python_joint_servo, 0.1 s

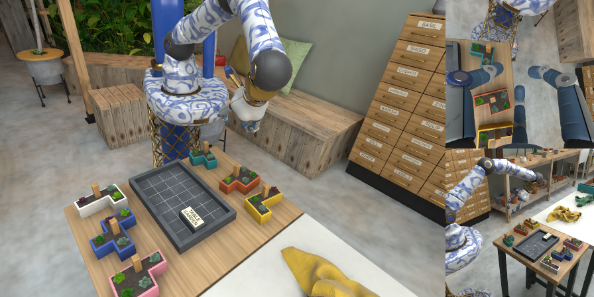R joints -24 52 -35 70 28 109 -93, 466 80 196, -67 11 -74, 15 99 0, 38, tips 0 -36 147, 20 12 146, -20 11 147. Torso joints 539. Base. Camera 1034 -193 522, -76 31 -57, 34 94 5
arm.servo_j([-0.426, 0.913, -0.612, 1.223, 0.485, 1.901, -1.623])
arm.gripper.move(0.038)
arm.move_thumb(0.000, -0.036, 0.147)
arm.move_index(0.020, 0.012, 0.146)
arm.move_middle(-0.020, 0.011, 0.147)
torso.move(0.539)
base.move(0.000, 0.000, 0.000)

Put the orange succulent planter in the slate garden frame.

arm.servo_j([-0.405, 0.907, -0.673, 1.288, 0.621, 1.813, -1.511])
arm.move_index(0.020, 0.012, 0.147)
arm.move_middle(-0.019, 0.011, 0.146)
